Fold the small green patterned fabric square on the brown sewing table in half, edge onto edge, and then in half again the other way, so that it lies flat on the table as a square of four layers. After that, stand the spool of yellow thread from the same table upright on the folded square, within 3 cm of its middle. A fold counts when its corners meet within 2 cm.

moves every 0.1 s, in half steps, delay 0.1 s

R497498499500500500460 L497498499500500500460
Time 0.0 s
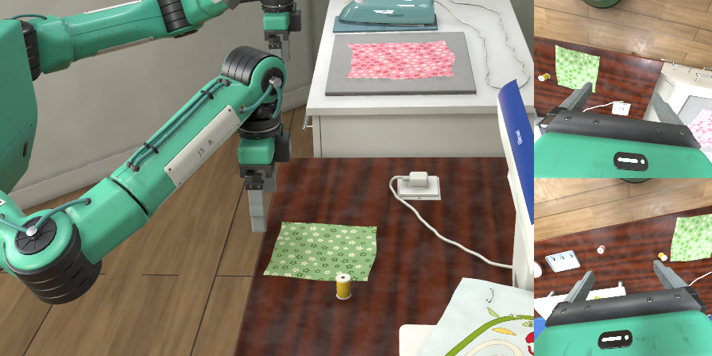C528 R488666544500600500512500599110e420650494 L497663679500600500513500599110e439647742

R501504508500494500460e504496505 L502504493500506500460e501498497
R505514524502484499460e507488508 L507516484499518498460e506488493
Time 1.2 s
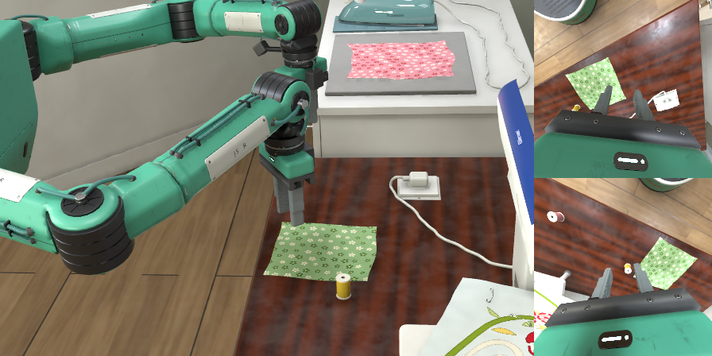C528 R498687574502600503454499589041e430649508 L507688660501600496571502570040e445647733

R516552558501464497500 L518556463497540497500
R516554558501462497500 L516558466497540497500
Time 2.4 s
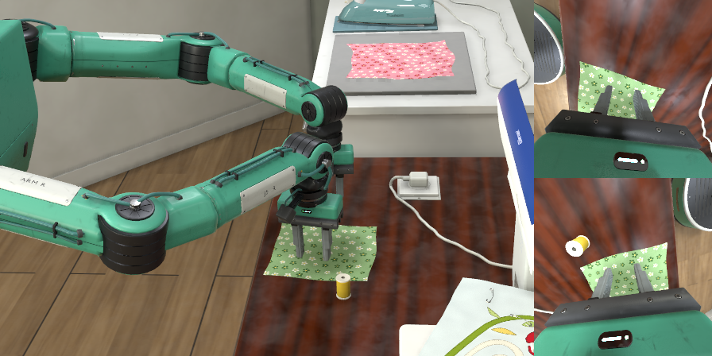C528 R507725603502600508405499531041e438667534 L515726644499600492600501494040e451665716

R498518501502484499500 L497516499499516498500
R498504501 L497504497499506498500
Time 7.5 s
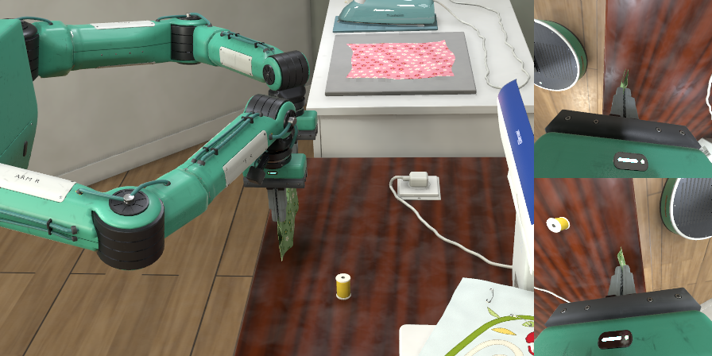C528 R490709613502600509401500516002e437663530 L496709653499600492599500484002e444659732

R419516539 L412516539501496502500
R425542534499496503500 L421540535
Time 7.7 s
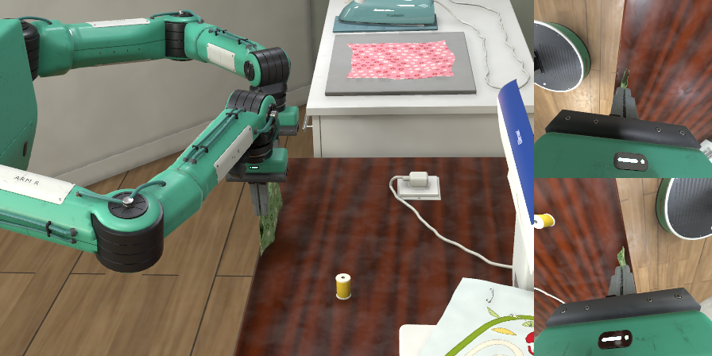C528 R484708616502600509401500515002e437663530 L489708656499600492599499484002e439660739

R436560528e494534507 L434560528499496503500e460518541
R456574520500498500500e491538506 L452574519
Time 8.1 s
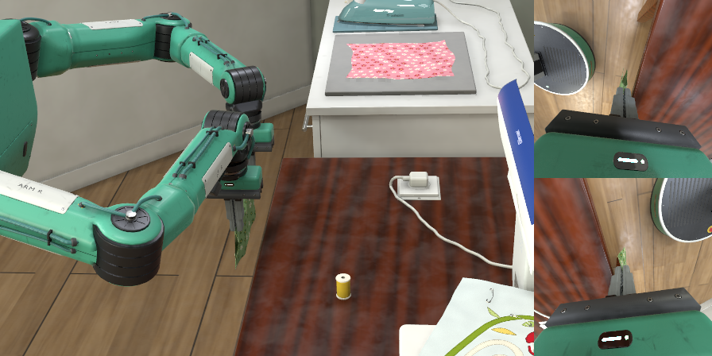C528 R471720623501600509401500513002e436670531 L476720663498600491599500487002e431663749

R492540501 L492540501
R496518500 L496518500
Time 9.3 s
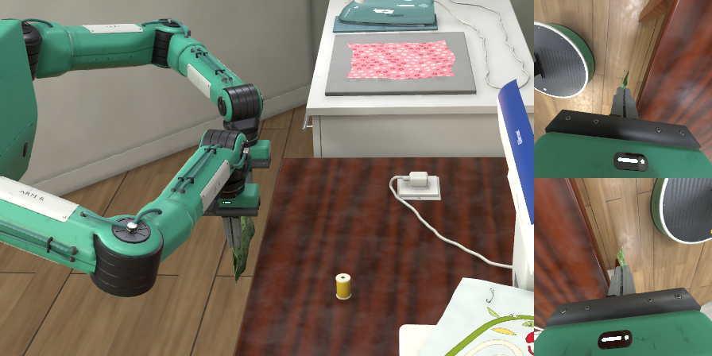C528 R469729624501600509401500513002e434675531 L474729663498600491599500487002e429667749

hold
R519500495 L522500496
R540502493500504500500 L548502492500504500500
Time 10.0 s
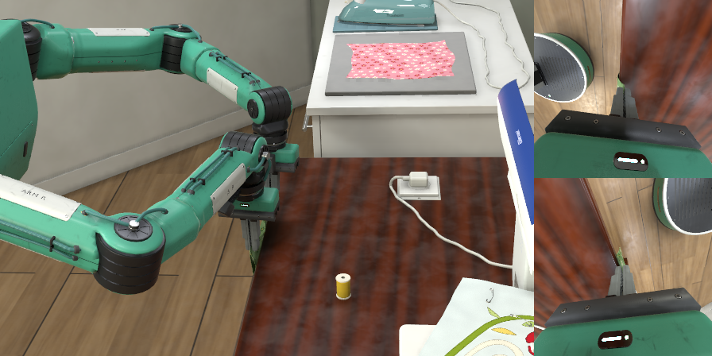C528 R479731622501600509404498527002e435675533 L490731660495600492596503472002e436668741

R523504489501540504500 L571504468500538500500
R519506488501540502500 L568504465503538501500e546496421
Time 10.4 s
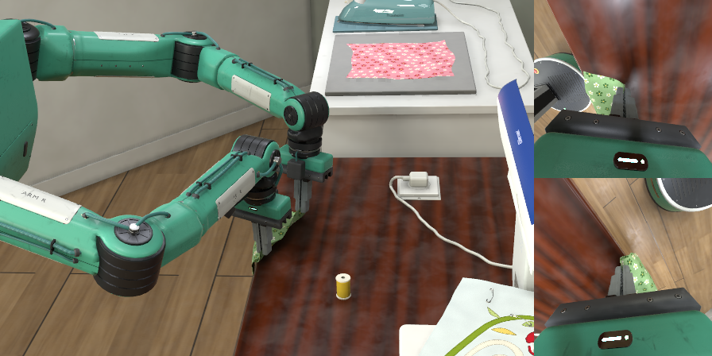C528 R483732620501600509414496550002e435677534 L503732654492599494586504450002e445668727

R506504487503538503500 L549504455502538499500
R504504488501540502500 L543504451503538501500
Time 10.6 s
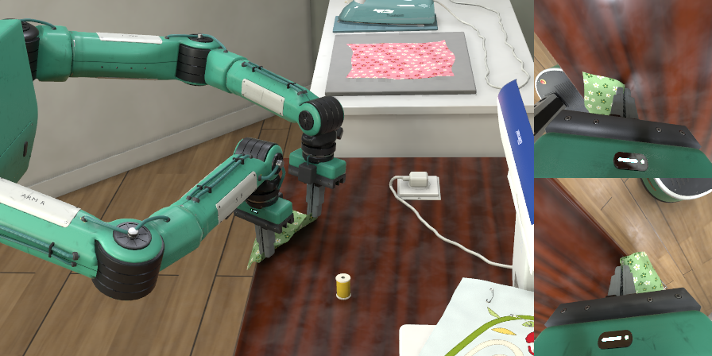C528 R485733618501599511424494564002e434678533 L510733649489599497576506435002e449667719

R501504487501538502500e495506493 L538502449503538501500
R497504488503538501500e494508490 L533504446503540501500
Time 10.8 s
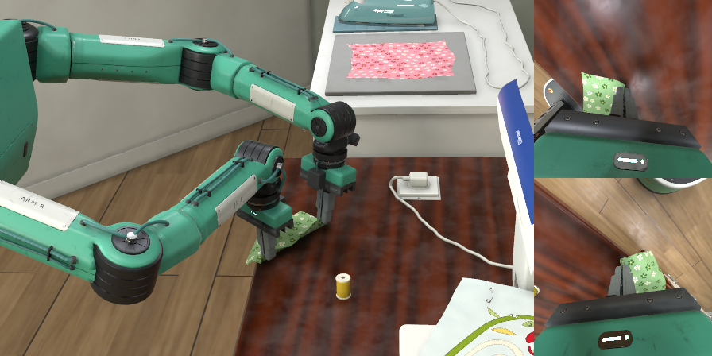C528 R485733617502599511434493575002e433679533 L515733644488599499566507426002e452667710

R493504488503538503500e493510488 L525504445502538499500
R489502489503540503500 L518502441502538499500
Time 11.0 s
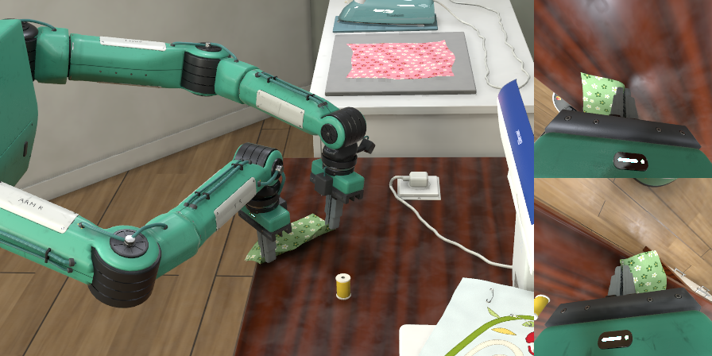C528 R485734616503599511445492583002e433680531 L518734638487599501555508417002e454666701

R489500489503538501500 L511500442504538499500
R487498490503538501500 L507498441504540500500
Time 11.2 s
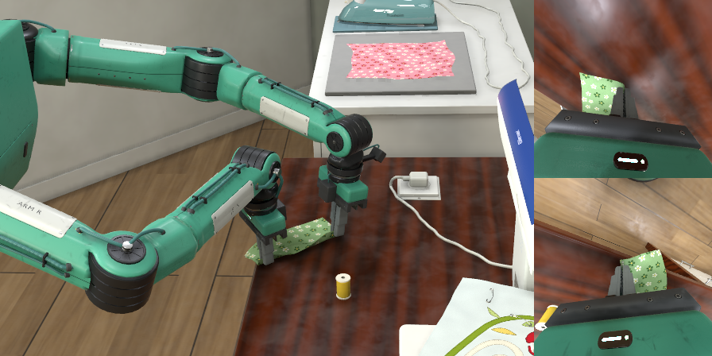C528 R484734615504599512457491590002e432681530 L520734632488599504543509410002e456666693

R484498491503538501500 L502498439503538501500
R483498490503538501500 L497498439502538499500
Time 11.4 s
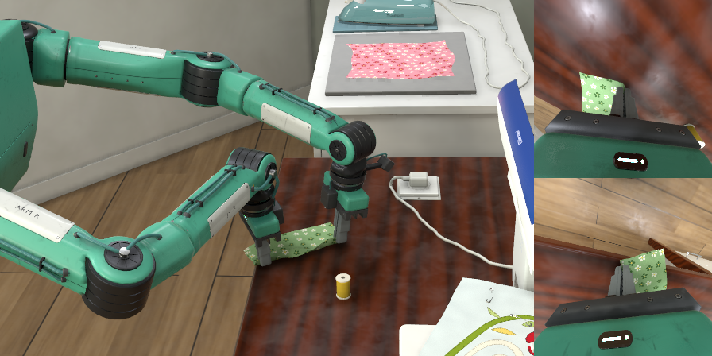C528 R483734614505599513470489595002e431682528 L521734626488599507530511405002e456666684

R481498490504538500500 L491498439504538499500
R479498491504538500500 L485498439504538499500
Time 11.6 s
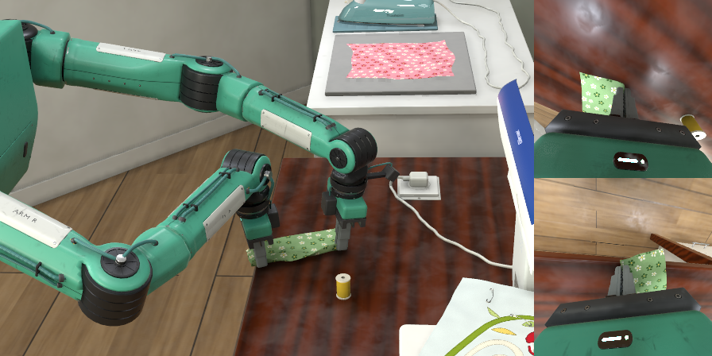C528 R482734613507599513483488598002e429684526 L520734619489599510516511402002e456665677

R480500493503536501500 L482498443502536499500
R481498495502532499500 L481498452502532499500
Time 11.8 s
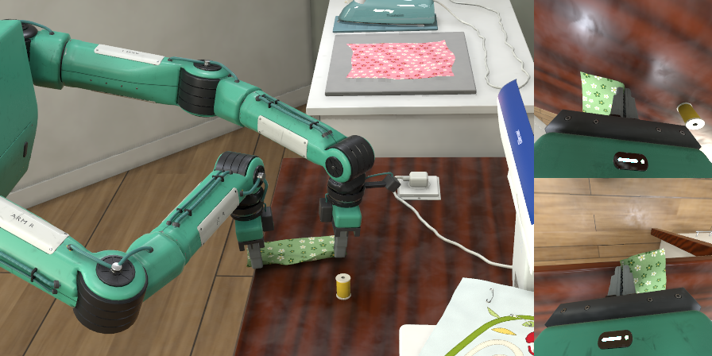C528 R479734612508599514497487599002e428686524 L519734613491599513503513401002e456665671

R484498498502522499500 L485498467502522499500
R488500498500514500500 L487498479502514499500
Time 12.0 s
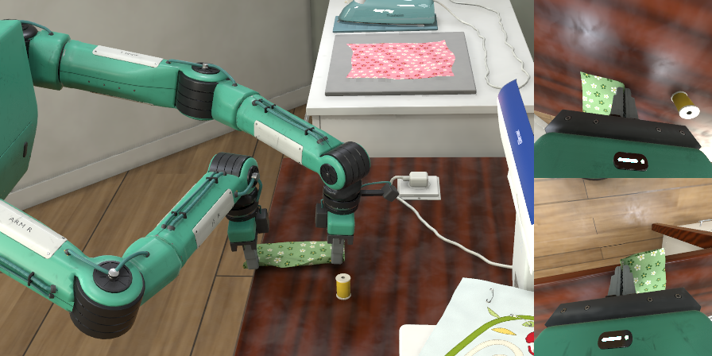C528 R478734611510599513508486599002e427687523 L517734608492599514492513401002e455665666

R496498500500508500500 L492498490500508500500
hold
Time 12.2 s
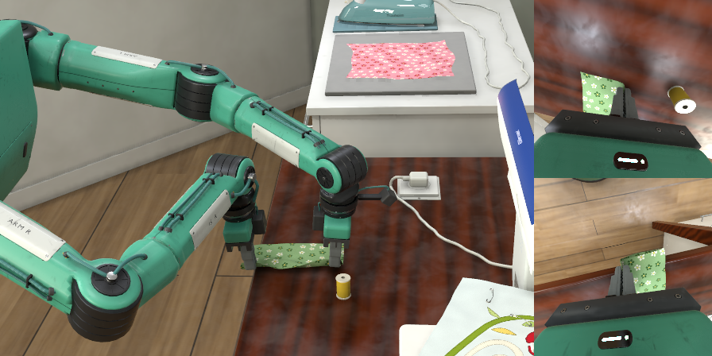C528 R477734611510599513512486598002e426688523 L516734606493599515488514402002e455665665

hold
hold
hold
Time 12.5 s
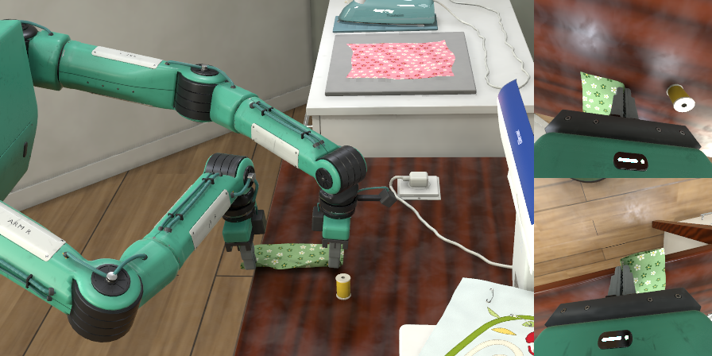C528 R477734611511599513512486598002e426688522 L516734606493599515487514402002e455665664

hold
R499500503 L497498503
hold
L497498503
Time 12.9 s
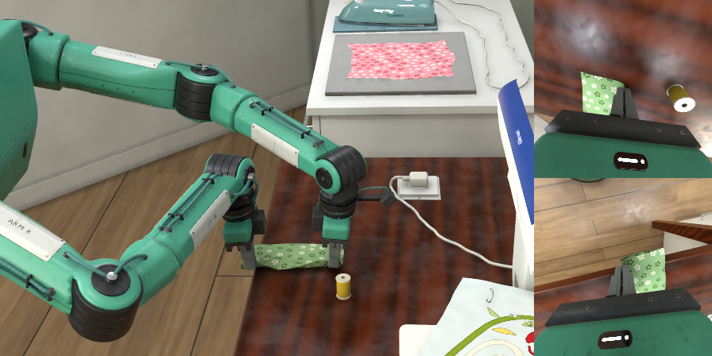C528 R477734611511599513512486598002e426688523 L516734606493599515488514402002e455665665

hold
hold
R498498501500500500514 L496498501500500500514
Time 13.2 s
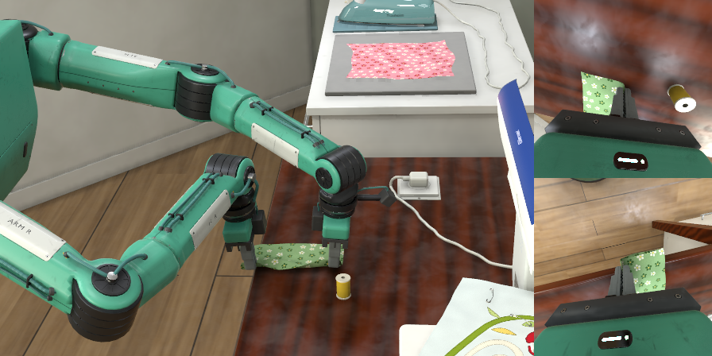C528 R477734611511599513512486598002e426688523 L516734606493599515488514402002e455665665

hold
hold
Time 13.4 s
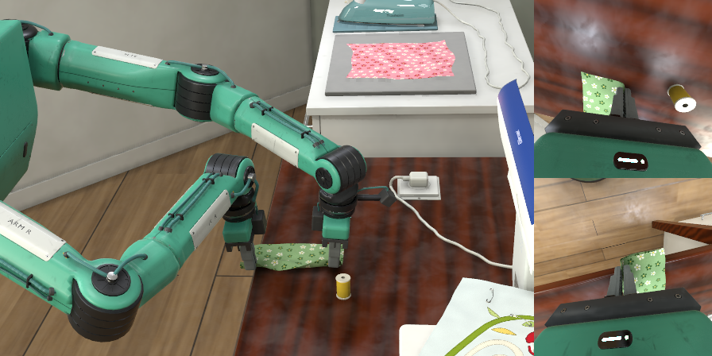C528 R477734611511599513512486598015e426688523 L516734606493599515488514402008e455665665

hold
R499496498e504492499 L497496499
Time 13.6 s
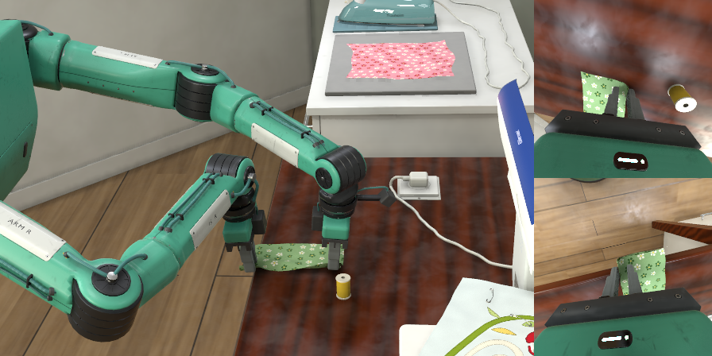C528 R477734611510599513512486598016e426688523 L516734606493599515488514402016e455665665

R497490488 L496490491e500490478
R496480478 L496480480
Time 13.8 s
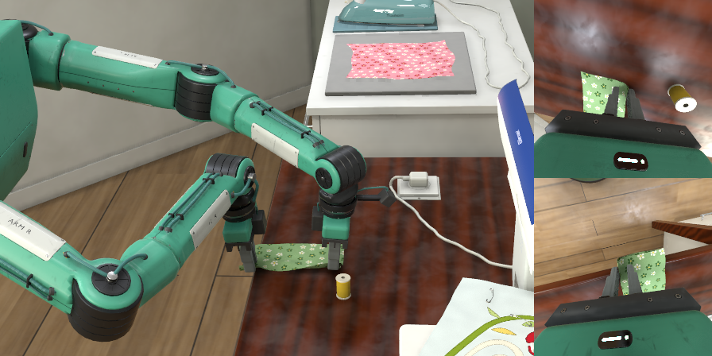C528 R477734611510599513512486598016e426688523 L516734606493599515488514402016e455665665

R495464470 L495462470
R494452468 L492448469
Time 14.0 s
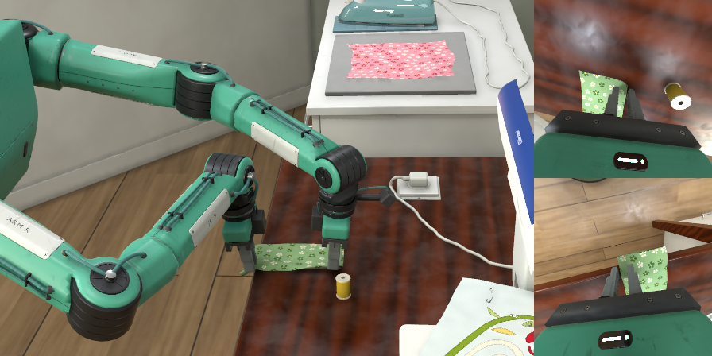C528 R477733610511599513512486598016e426686520 L516733605493599515487514402016e455663663

R495452472499498498500 L485448484494494496500
R498458479499496498500 L478454504488486492500
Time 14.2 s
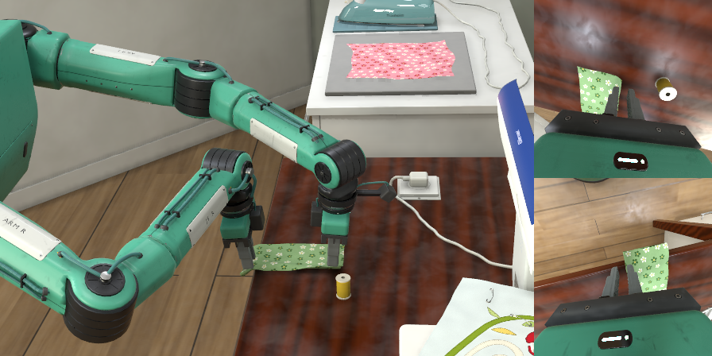C528 R477729606511599513512485598016e425684517 L516729602493599515488514402016e455661661

R502460482497494497500 L474460526481478490500
R505458481496494495539 L467464530478474487540
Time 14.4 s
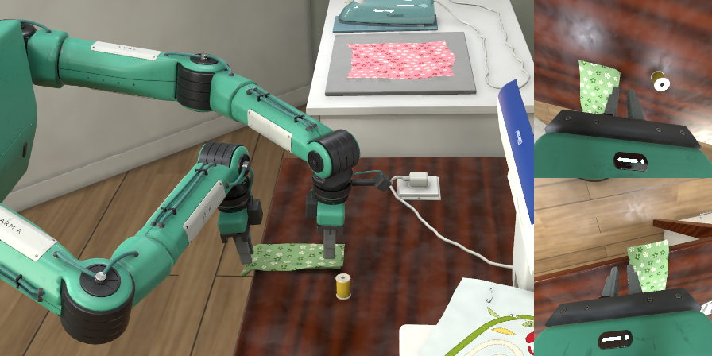C528 R476723603511598513511485598016e425682515 L513723601495599511492510401016e456660667

R513458478498494494500 L460470535476472488540
R516460476498494494500 L458474536476472488540e491508613
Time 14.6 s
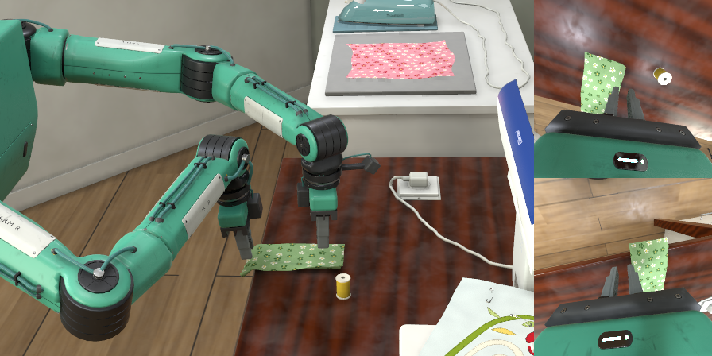C528 R477719601513598512508487599029e425680513 L510720604499600503502503400019e457660680

R523464476496492495500 L457478538476472488539e485508609
R528466478496492495500 L456484537475474486500
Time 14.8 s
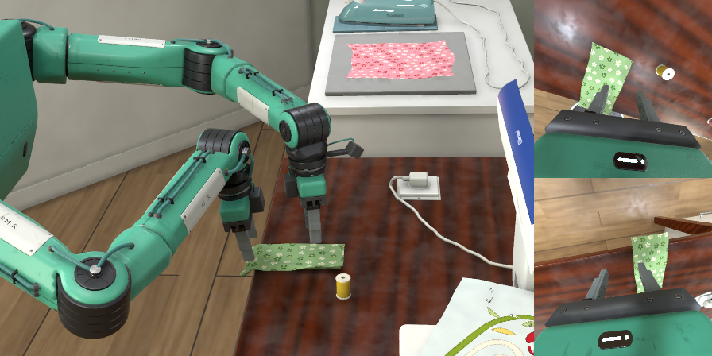C528 R479715598514598512506487599055e425678512 L506717607504600494512494401059e457660692

R532472479498494494500 L455488537476474488500
R537474479497494493500 L452492536476472488500
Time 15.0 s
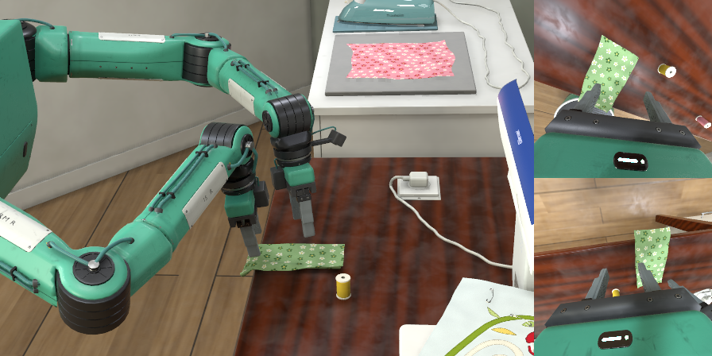C528 R481713596515598511503488599055e426675511 L503715610509599488518487403080e455661703

R539480480497494493500 L453494534478472487500
R542484481498494494500 L452498532478474487500
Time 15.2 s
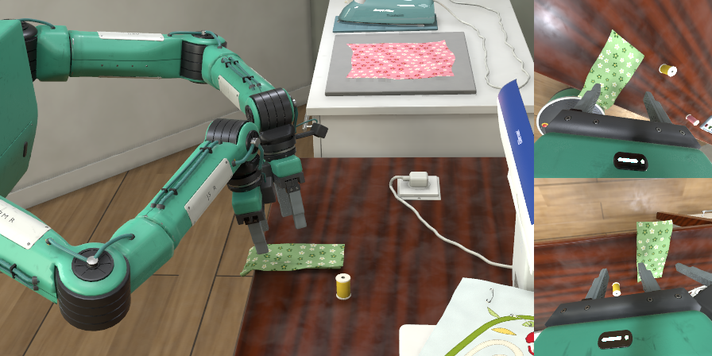C528 R486709594518598510500489599055e426673510 L497714615517596479529474408080e452663713

R544488480498494494500 L452502530478474487500
R545490482497492493500e509482505 L451504528478474487500
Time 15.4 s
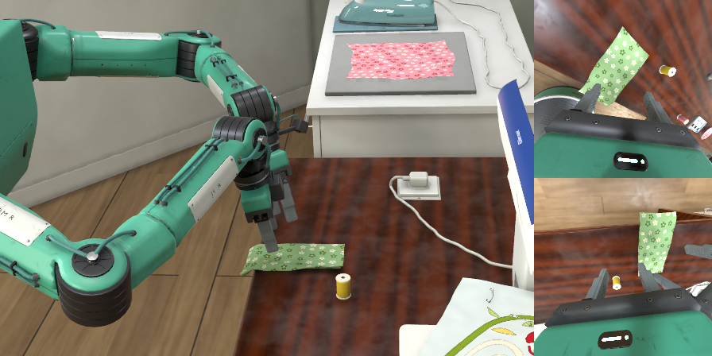C528 R490708592519598510498490600055e427672511 L493714618524593473536466413080e448666721

R544494485497492493500 L449508524477474485500
R545498484497494493500 L449512522477474485500
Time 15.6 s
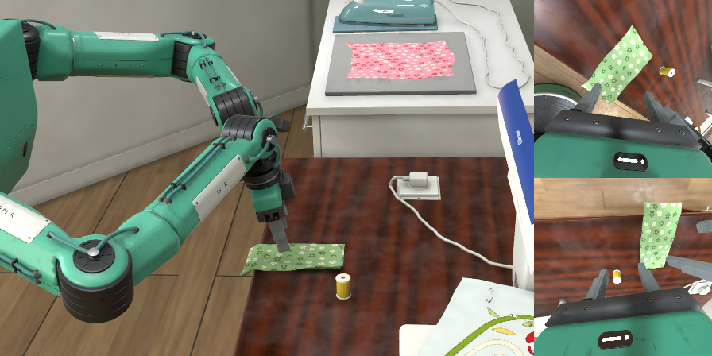C528 R494707590521597510496491600055e428670511 L489715621529591469541459419080e444669728

R544502487498494494500 L448518521478474487500
R544506487498494494500 L448520516478472487500
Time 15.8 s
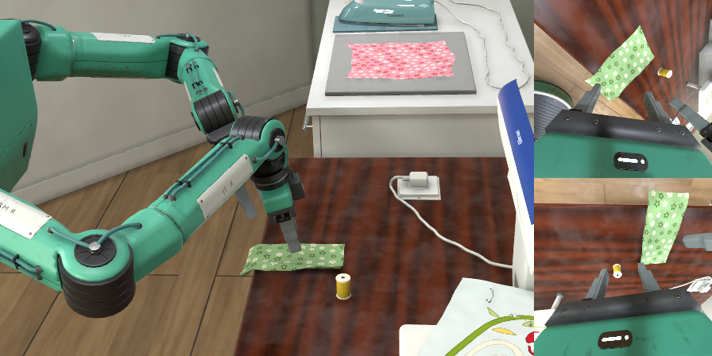C528 R500707588523597509492493599055e428669512 L482716624539585464547448429080e439672735

R544510487497494493500 L451526511477472485500
R544514487497494493500 L453530506477474485500
